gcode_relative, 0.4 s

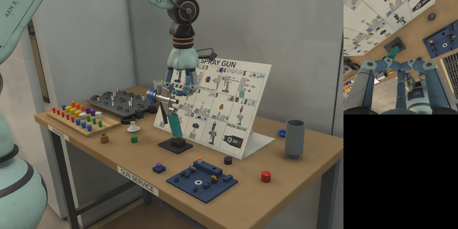R 485 -152 973, 1 8 -100, -89 -45 -5, 1, tips 0 -9 133, 5 3 132, -8 6 133. Base. Camera -167 -835 1268, 62 70 -35, 73 -68 -7

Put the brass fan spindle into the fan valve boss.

G91 G1 X-0.5 Y10.7 Z-0.6 A-1.0 B0.0 C-0.5 S0.0
